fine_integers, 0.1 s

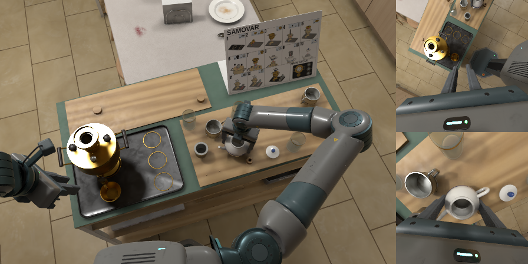R 495 -392 43, 0 0 -100, -65 -76 0, 98. L 354 148 497, 14 -20 -97, -82 -58 0, 26. Base. Camera 52 -95 1294, 40 -12 -91, -29 -96 0
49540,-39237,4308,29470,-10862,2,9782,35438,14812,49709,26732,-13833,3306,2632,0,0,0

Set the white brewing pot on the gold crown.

49540,-39260,4945,29471,-10859,-5,8777,35467,14802,49699,26735,-13834,3304,2632,-3,-19,-1
